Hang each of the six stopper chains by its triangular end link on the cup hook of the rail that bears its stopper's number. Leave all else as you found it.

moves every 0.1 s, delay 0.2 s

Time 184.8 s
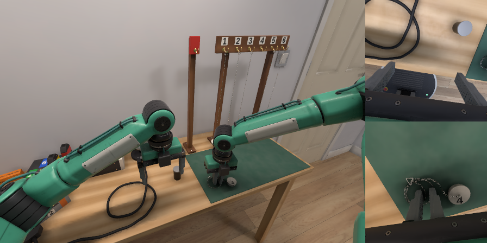C530 R535630358500600500599500516013e611529331 L484600339500600500593500536110e408584302

hold
hold
hold
hold
R500499499500500500522
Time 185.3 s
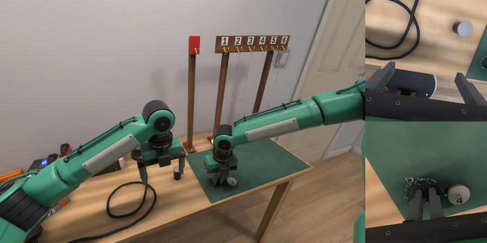C530 R535630358500600500599500516012e611529331 L484600339500600500593500536110e408584302

R501500499500501500500
R502500499
R503499499
R503496499
R501493499
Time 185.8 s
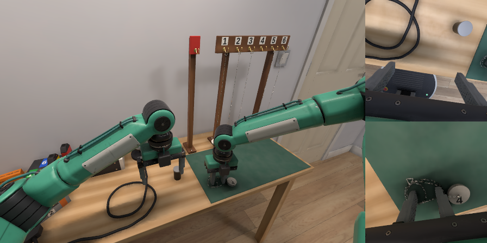C530 R535630358500600500599500515034e611529330 L484600339500600500593500536110e408584302

R497494498
R495497498
R496499499
hold
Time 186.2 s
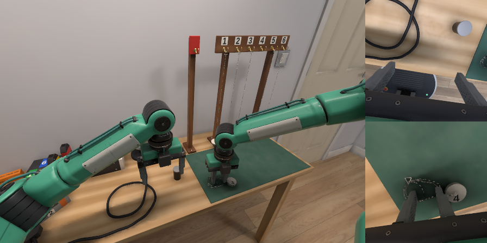C530 R536629358500600500599500515034e612528330 L484600339500600500593500536110e408584302

hold
R499498499500500500478
hold
R500499499
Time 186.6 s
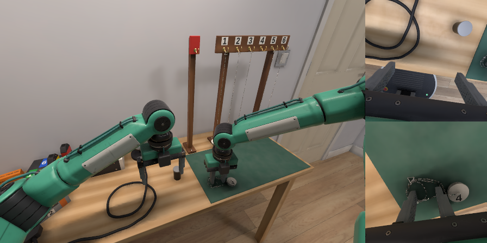C530 R535629358500600500599500515034e611528330 L484600339500600500593500536110e408584302

hold
R500500499
R499504499
R499508499
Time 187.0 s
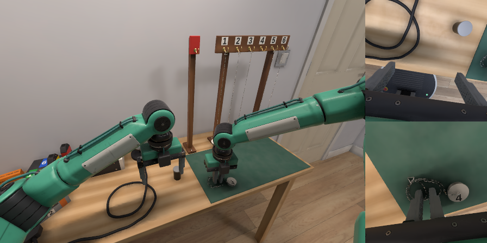C530 R535629358500600500599500515012e611528330 L484600339500600500593500536110e408584302

R500507499
hold
hold
hold
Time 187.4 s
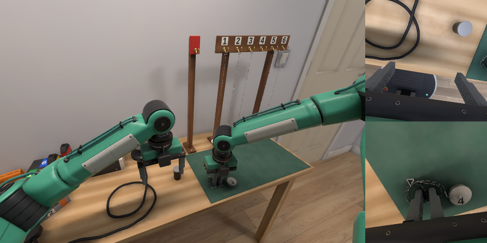C530 R535631358500600500599500515012e610529331 L484600339500600500593500536110e408584302

R500501498500500500497
hold
hold
R499501498500500500497
hold
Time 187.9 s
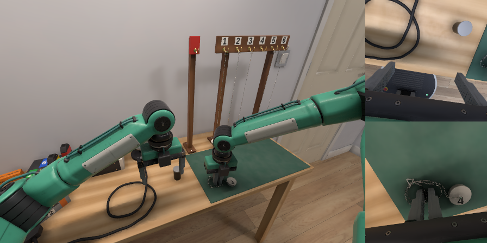C530 R535631358500600500599500515008e610529331 L484600339500600500593500536110e408584302

hold
hold
hold
R494491504
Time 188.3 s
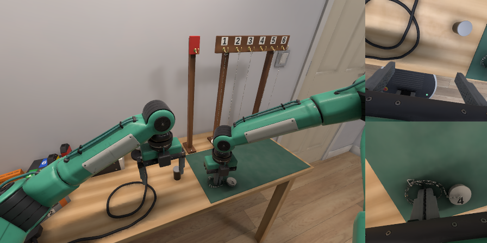C530 R535631358500600500599500515003e610529331 L484600339500600500593500536110e408584302

R490478509500501500500
R490460509501504500500
R495446504502510501500
R503438500506522502500
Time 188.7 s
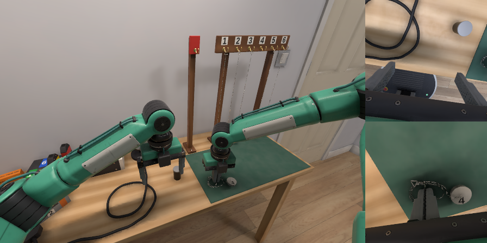C530 R533627360500600500599500515003e609527331 L484600339500600500593500536110e408584302

R511435497510534504500
R518434495516543508500e535486459
R523434494522547512500e542496453
R526435493525548517500e545508451
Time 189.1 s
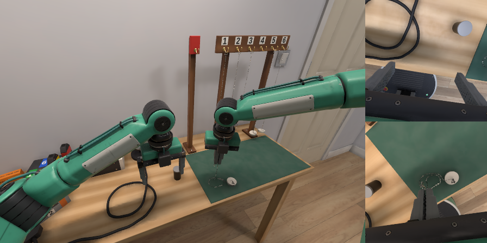C530 R534603361498600509599503485003e615518321 L484600339500600500593500536110e408584302

R526435493527546522500e543520455
R523434494528543527500e538529463
R519434496528537530500e530532472
R512434499528527527500e520527483
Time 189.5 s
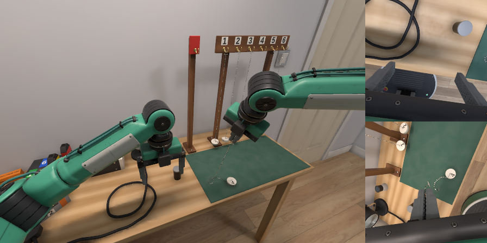C530 R544575358492589546563540434003e635521301 L484600339500600500593500536110e408584302

R508433505530517522500e512520489
R511433519531508514500e510521494
R516433533532502507500e509526499
R521433543530501504500
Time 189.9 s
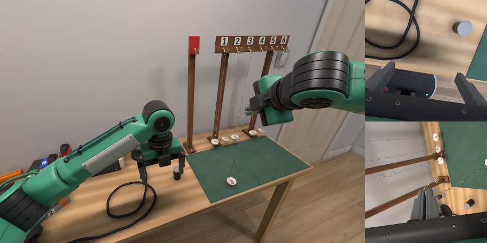C530 R550548359488558581511581443003e644533292 L484600339500600500593500536110e408584302

R523434547528500503500
R524437548523500502500
R524444549516500501500
R523459549509500500500
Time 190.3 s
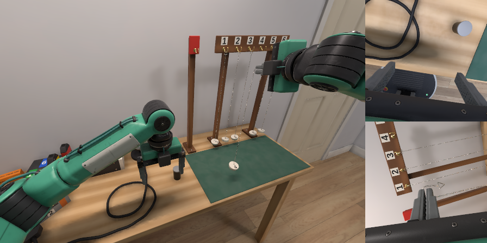C530 R558520375486519597501598481003e647541291 L484600339500600500593500536110e408584302

R523475549505500499500
R524489550
R524496549
R522499547e492490511
